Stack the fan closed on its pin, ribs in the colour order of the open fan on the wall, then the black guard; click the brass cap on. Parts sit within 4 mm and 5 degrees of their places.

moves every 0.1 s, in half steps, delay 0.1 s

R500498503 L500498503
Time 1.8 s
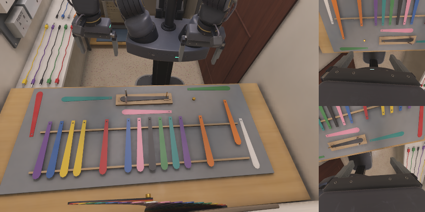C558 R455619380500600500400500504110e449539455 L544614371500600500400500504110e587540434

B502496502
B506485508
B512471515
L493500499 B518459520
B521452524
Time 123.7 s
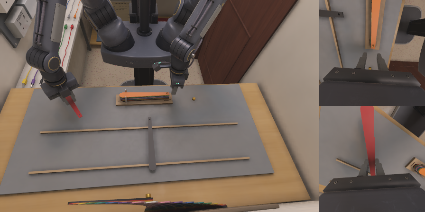C558 R428661353500600500573500568019e445545405 L534661373499600500495500600030e570547417

R617498530500460500500 L583500505
R617500530500460500500e534492522 L572510507500502500500
R617500530501460498500 L559526507
R617500530501460498500 L549538503
R614500531500460500500 L534546502
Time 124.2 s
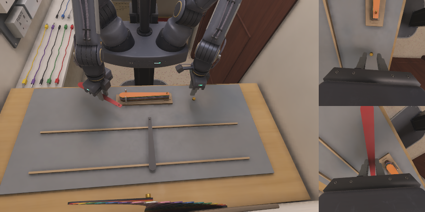C558 R460661361500600500541500591019e456543412 L554665374499600500496500600030e577549420

R615498529500460500500 L520544504
R615498529501462498500 L510530503498500499500
R610498530501462498500 L503516503
R595498525498466499500
R578502522498474499500
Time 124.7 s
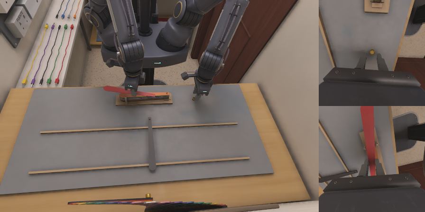C558 R491661368499600500506500600019e469544415 L558674374500600500496500600030e578552415

R559506517501480498500
R538508510501486498500
R516508505
R506504502
hold
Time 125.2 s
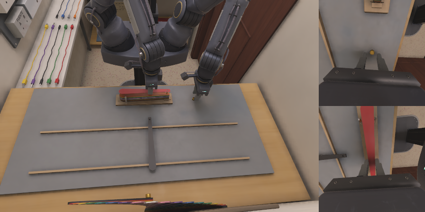C558 R503663371500600500492500600019e474546415 L558674374500600500496500600030e578552415

R497500500
hold
hold
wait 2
R496500502 L496498502
hold
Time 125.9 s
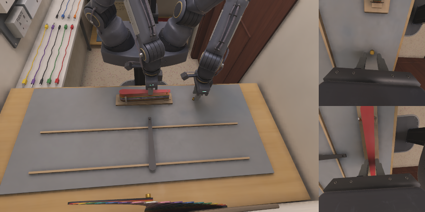C558 R503664371500600500492500600019e474546415 L558674374500600500496500600030e578552415

R496498502 L497500500
hold
L499498502
hold
R499502502500498500500
R499504502
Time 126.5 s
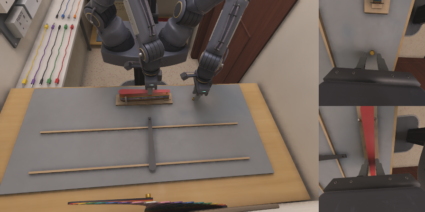C558 R503664371500600500491500600019e474546415 L558674374500600500496500600030e578552415

R500506500
R499506502
R499506502
R499508502
R499512502
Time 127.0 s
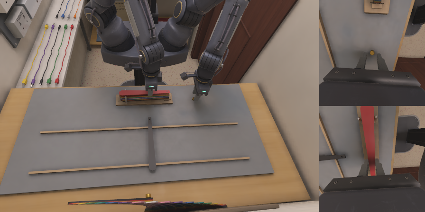C558 R503666371500600500491500600019e475547414 L558674374500600500496500600030e578552415

R497514500
R497512500
R497508503
hold
hold
